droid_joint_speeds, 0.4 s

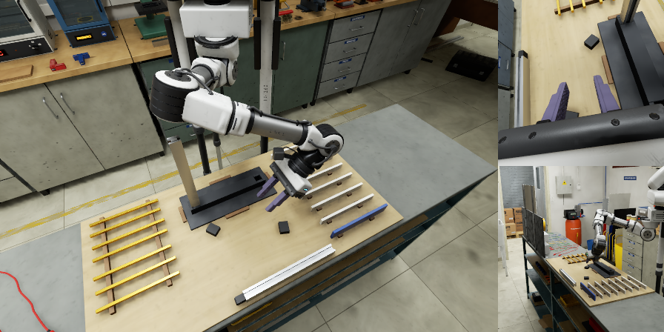R joints 11 110 -105 115 87 -111 159, 644 171 125, 35 -61 -71, -87 -50 0, 40. Torso joints 670. Base. Camera 1017 158 695, -65 -6 -75, -7 100 -2

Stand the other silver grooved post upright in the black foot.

[-0.30, -0.19, -0.14, -0.81, -0.28, 0.09, -0.50, 0.64, 0.000, 0.000, 0.000, 0.000]
